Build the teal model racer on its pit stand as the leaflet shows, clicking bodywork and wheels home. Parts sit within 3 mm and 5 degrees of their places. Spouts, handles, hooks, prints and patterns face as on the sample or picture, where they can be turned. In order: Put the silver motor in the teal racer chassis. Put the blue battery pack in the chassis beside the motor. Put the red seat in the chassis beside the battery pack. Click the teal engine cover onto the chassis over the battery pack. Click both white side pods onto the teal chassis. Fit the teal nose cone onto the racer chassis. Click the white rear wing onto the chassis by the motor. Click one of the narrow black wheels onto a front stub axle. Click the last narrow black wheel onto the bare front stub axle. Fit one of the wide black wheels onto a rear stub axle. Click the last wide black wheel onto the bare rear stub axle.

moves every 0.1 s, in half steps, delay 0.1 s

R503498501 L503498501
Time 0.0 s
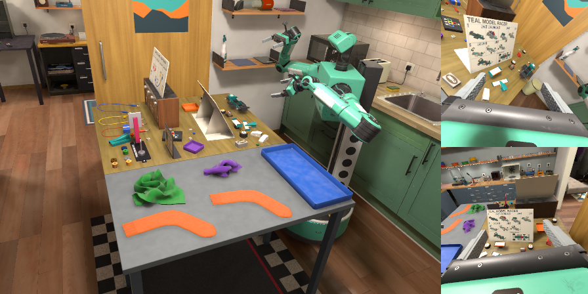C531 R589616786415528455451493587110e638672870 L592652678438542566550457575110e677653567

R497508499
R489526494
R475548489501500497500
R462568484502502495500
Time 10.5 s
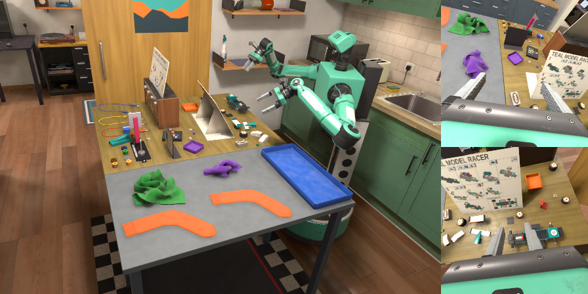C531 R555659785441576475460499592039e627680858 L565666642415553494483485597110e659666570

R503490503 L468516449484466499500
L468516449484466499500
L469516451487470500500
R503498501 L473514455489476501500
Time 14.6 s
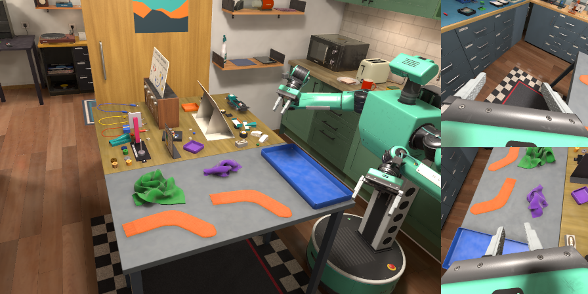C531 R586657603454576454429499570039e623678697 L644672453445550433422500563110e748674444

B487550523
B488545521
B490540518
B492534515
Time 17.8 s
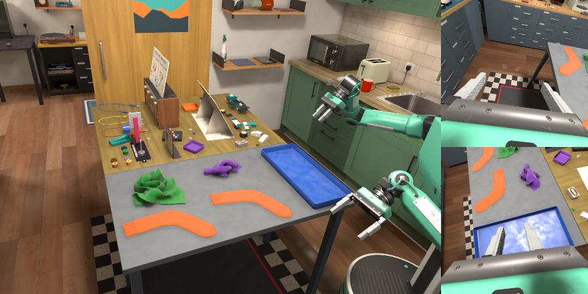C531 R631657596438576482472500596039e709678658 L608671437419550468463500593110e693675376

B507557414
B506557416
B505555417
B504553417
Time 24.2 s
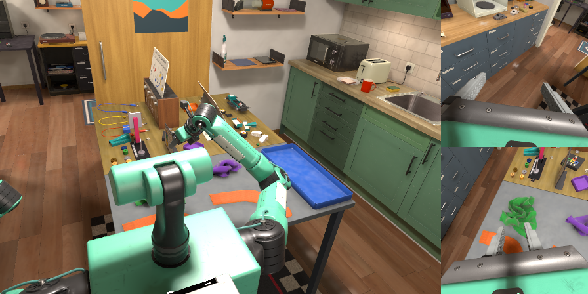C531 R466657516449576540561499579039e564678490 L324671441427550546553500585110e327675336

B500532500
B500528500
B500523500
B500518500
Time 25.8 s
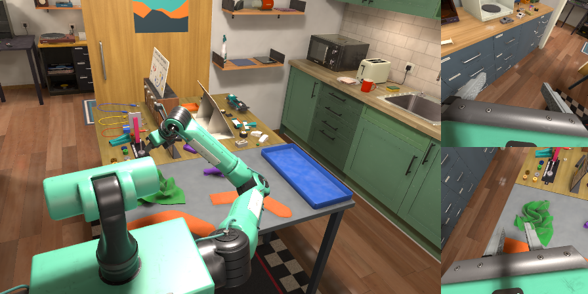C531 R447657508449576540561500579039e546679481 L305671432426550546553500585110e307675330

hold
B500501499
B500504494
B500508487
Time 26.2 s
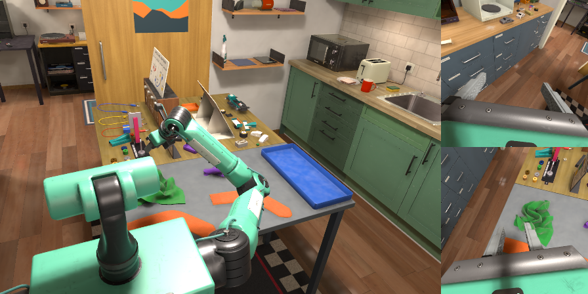C531 R447657508449576540561500579039e546679481 L305671432426550546553500585110e307675330

L503500501 B500513480
B501519473
B501524466
B502529460
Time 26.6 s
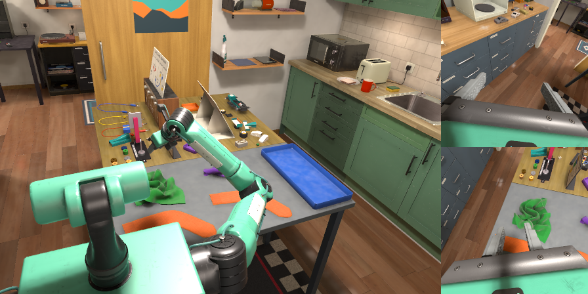C531 R451657507451576543565499576039e550679474 L305671439429550550558500582110e302676339

B501533455
B501537449
B501540444
B502543439
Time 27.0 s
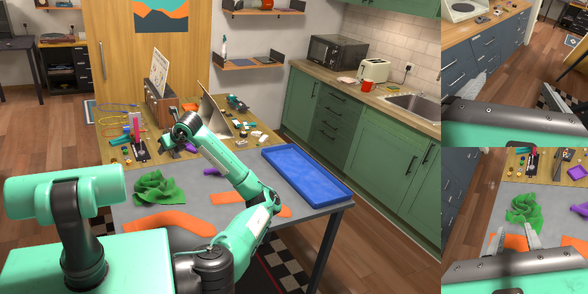C531 R462657504457576549575500566039e556679457 L308671457437550559568500573110e291676359

B503545434
B504547429
B504549425
B504551422
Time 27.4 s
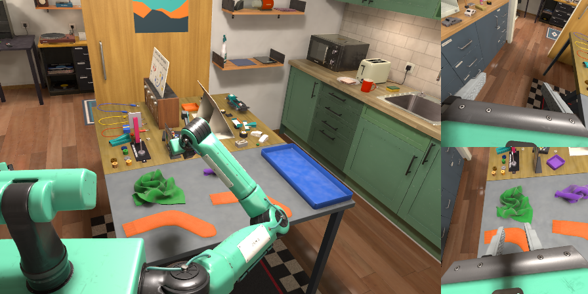C531 R476657496470576557588499548039e557679426 L316671484451550572583500556110e276676397

B504553421
B505555418
B505555416
B505555415
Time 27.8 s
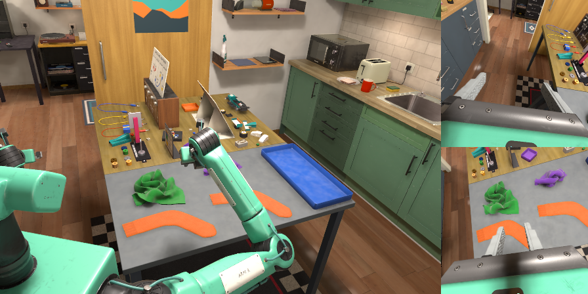C531 R489657484482576563596500528039e553679404 L330670506467549581593500537110e272676426

B505556415
B505557415
B505556416
B505555417
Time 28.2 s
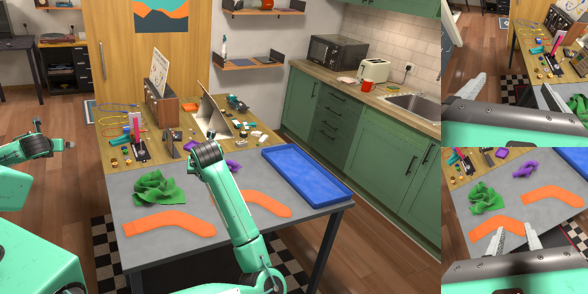C531 R500657467501576565600499500039e537679369 L354671534492550586600500510110e277676476

B505554418
B504552421
B504550424
B504548428
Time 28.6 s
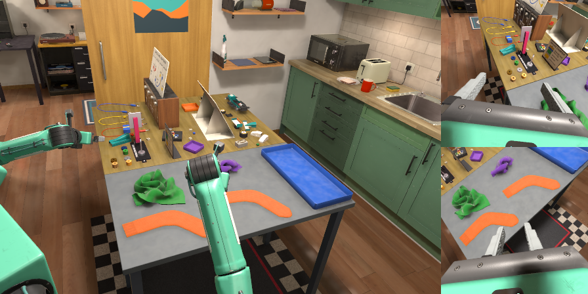C531 R507657450516576563597500476039e519679346 L381671549513550586599500485110e292676512

B503545431
B504542435
R489494501 B503539441
B502536446
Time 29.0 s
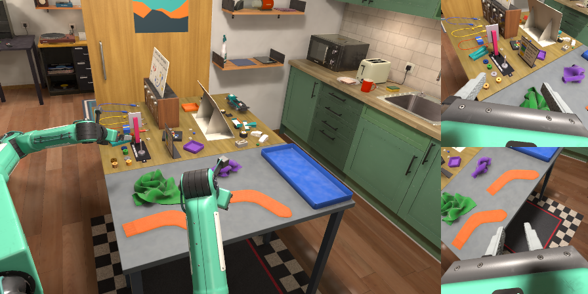C531 R511658434528576558590500456039e501678332 L408671557530550582594501465110e308675537

B501533451
B501529457
B500524463
B500519470
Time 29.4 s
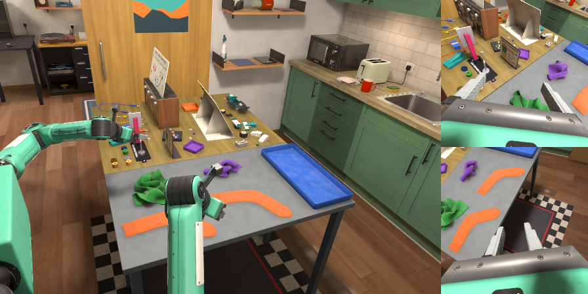C531 R508657424536576554583499444039e487678324 L424672561541550576588500453110e321675553

B501515476
B501511483
B500507490
B500504498
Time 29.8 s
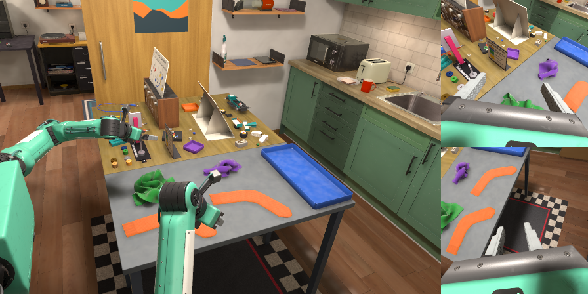C531 R508657419540576551579500439039e482678322 L432671560546550574585500447110e328675558

B504506507
B509512519
B515521530
B520529541
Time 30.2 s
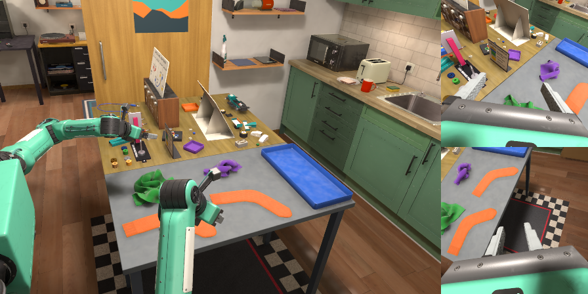C531 R508657427538576553581500442039e486678335 L428671567543549575587500450110e321675563

B524537551
B528543560
B531548567
B535551574
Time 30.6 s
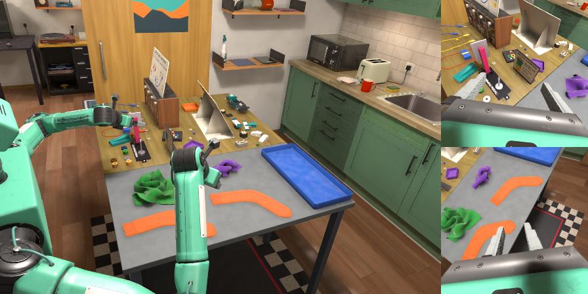C531 R504657466531576557588500453039e494678366 L406671594533550580592500462110e304675574

B537554577
B537556577
B535557577
B533556576
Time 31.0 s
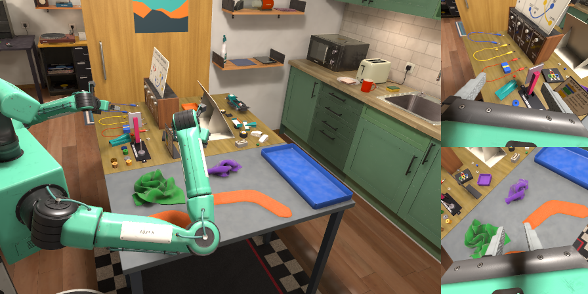C531 R489658528517576562597500474039e501679427 L365671630514550586599500484110e271676589

B532554574
B530551570
B528546562
B525538553
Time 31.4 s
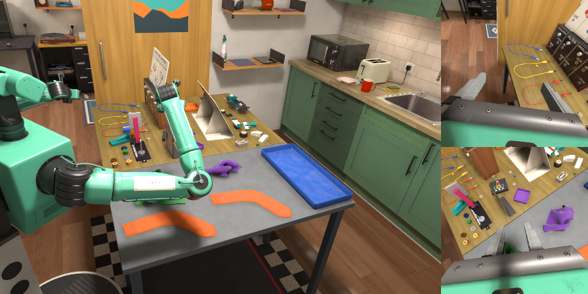C531 R457656583503576565600499496039e493679488 L313671655495550587600500506110e233676595

B521531544
B516524535
B511516523
B506508511
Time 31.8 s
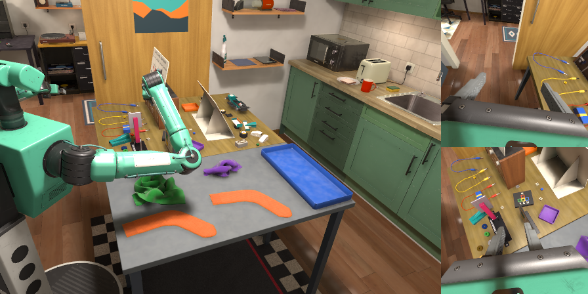C531 R433657614494576564599499510039e482679523 L280671665483550585598500520110e209676594

hold
hold
hold
hold
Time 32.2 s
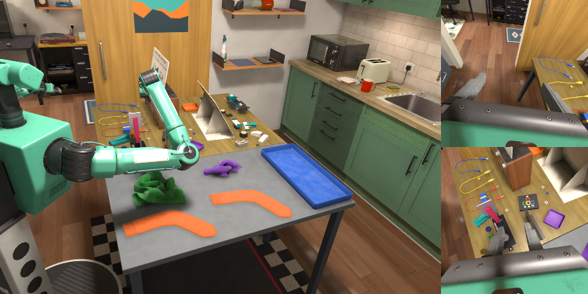C531 R430657617493576565599500512039e479679528 L276671665481549585598500521110e206676594

hold
hold
hold
L522510505
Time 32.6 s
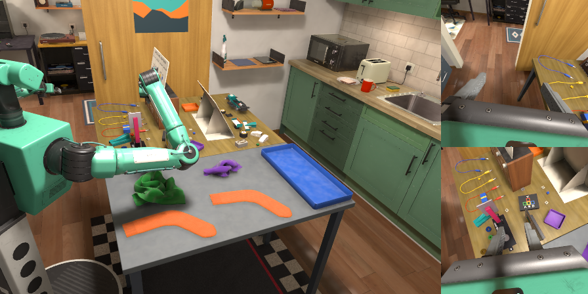C531 R429657618493576564599499512039e479679529 L276671666481550585598500522110e206676594

L542522509497500499500
L565534516496498500500
L584542521493498499500
L596548522492498497500
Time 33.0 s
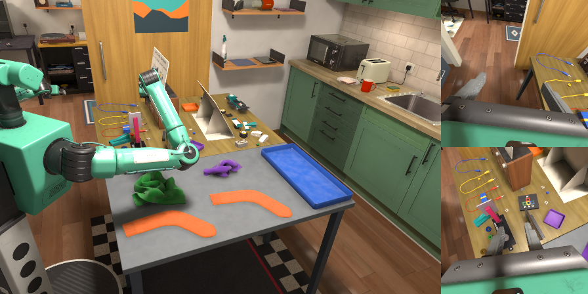C531 R429657617493576564599499512039e479679529 L286676668481552584597500522110e218683603

L598550521490498498460
L597550519488498499460
L598550521488496497460
L600550520484496494463
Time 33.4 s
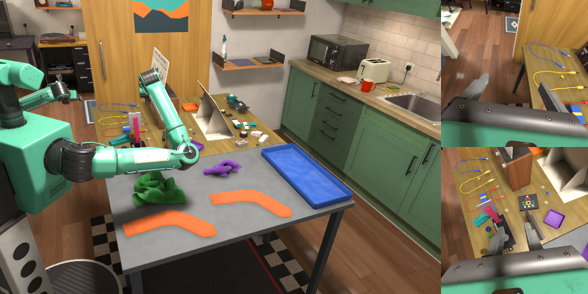C531 R429657618493576564599499512039e479679529 L306686672480558579597500524078e238690613

L600550520481496493500
L599552519480496494500
L599552519480496494500
L599550519480496494500
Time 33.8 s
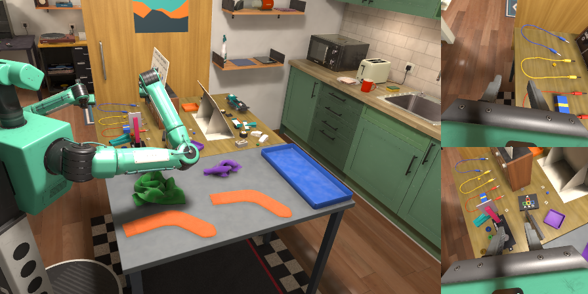C531 R429657618493576564599499512039e479679529 L324695676481568570596499527052e254693618

L599550519482496495500
L599550519484496494500
L599550519485496496500
L597550519488498497500
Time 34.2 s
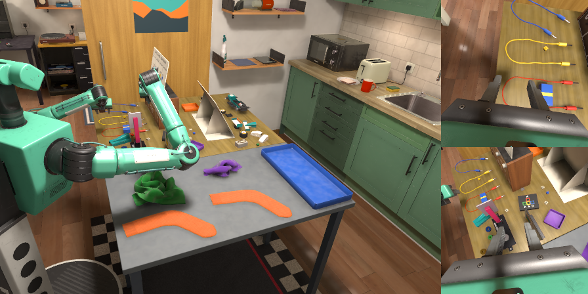C531 R429657618493576564599499512039e479679529 L345706679481578559595500531052e275695620

L596552522489498496500
L586558524492498497500
L575560525495500498500
L549556521497500497500
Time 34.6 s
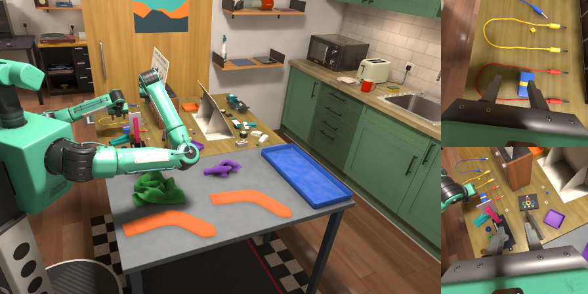C531 R429657617493576564599499512039e479679529 L365716684481584552594501533052e295695619

L525546517
L509530511
hold
hold
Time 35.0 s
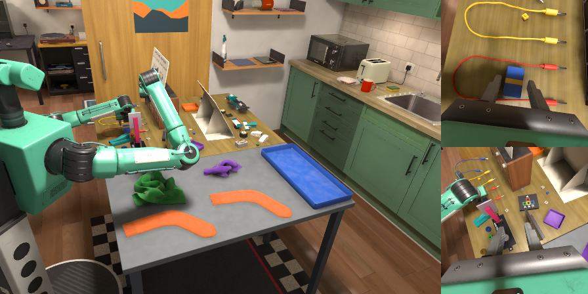C531 R429657618493576564599499512039e479679529 L372726687482585550594500533052e303696617

hold
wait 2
L503506505
L503508507
hold
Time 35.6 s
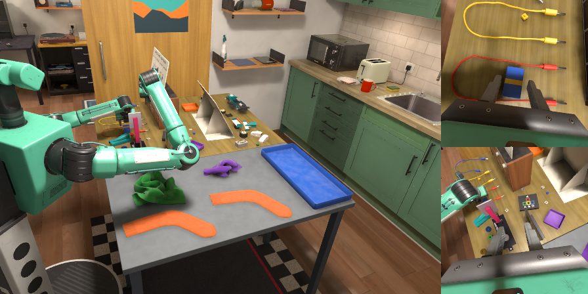C531 R429657617493576564599499512039e479679529 L372726687482585550594500533052e303696617

hold
hold
L501508502
L502514504
L502520504
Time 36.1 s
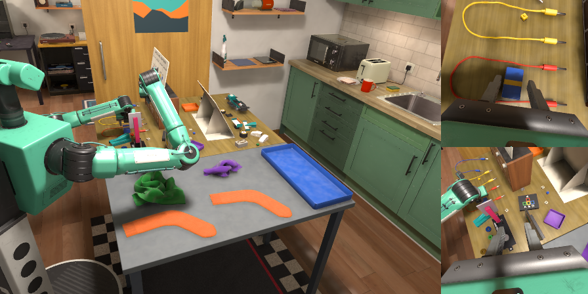C531 R429657617493576564599499512039e479679529 L372727687482585550594500533052e303696617

L502522504498500501500
L502522504
L502520504
L502516504
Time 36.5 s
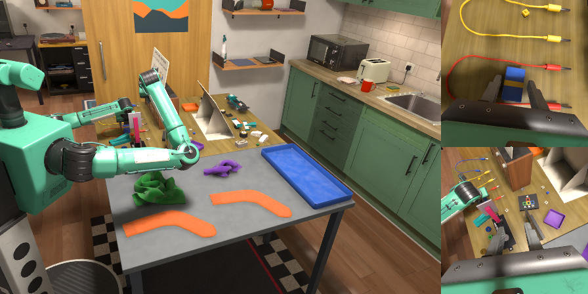C531 R429657618493576564599499512039e479679529 L372731688482585550594500533052e303697616

L502512504
L503508501
hold
hold
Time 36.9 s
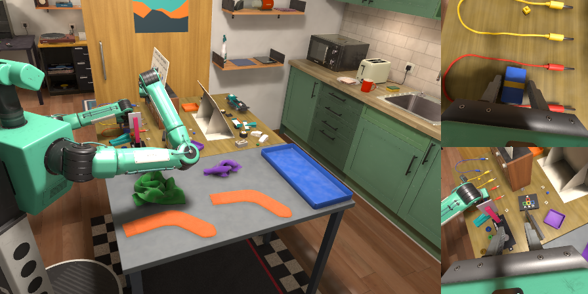C531 R429657618493576564599499512039e479679529 L371732688482585550594501533052e303698616

L503504503500500500496
hold
hold
hold
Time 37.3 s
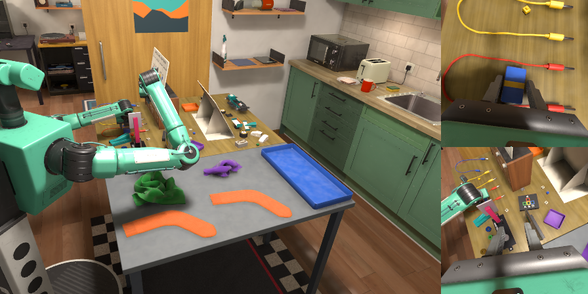C531 R429657617493576564599499512039e479679529 L371732688482585550594500533048e303698616

L503504501500500500489
hold
L503504501500500500495
hold
L503504501500500500494
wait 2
